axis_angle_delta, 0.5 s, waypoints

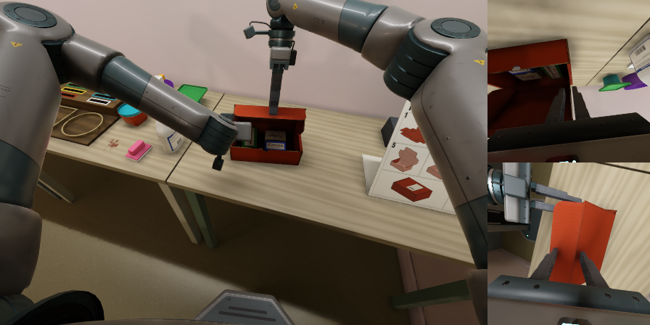R 675 -23 989, -27 0 -96, 96 1 -27, 57. L 656 100 916, 82 0 -58, -1 100 -1, 19. Base. Camera 134 9 1351, 64 7 -76, 11 -99 0

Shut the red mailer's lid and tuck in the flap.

right position: -0.3 0.0 -0.2; rotation: 0.11 -0.99 0.07 0.4
left position: -2.1 5.3 1.8; rotation: -0.41 0.85 -0.33 3.3
